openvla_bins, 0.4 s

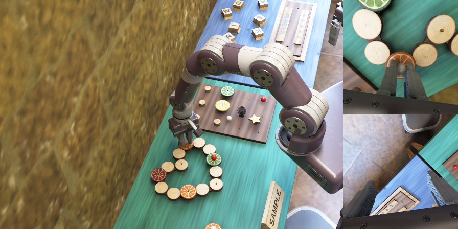R 600 -278 1648, 7 66 75, -83 46 -33, 94. L 49 94 1690, 8 66 75, -91 36 -22, 18. Base. Camera 1376, -7 -66 -75

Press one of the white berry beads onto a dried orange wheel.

128 128 128 128 128 128 255 128 132 132 128 128 128 0 128 128 128
